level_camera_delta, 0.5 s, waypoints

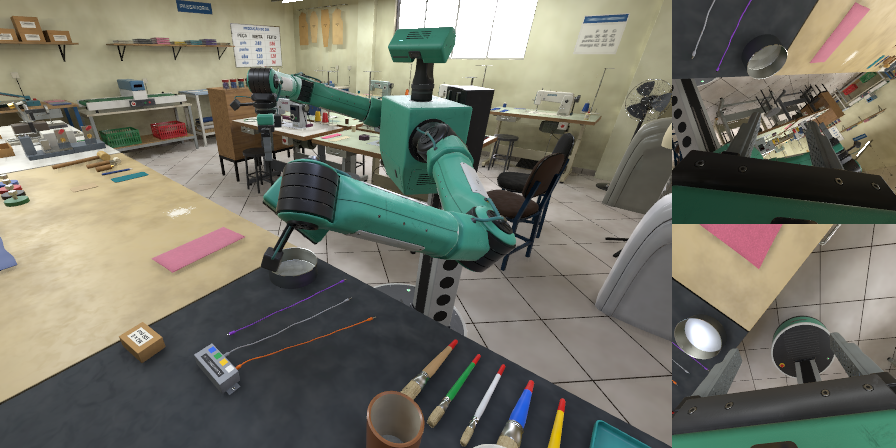R -214 279 1025, 0 100 0, -14 0 99, 110. L -80 280 541, -21 59 78, -78 -59 23, 56. Camera 1425, 0 47 88, 100 0 0

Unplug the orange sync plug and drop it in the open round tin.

R500500500 L430628437435509491500
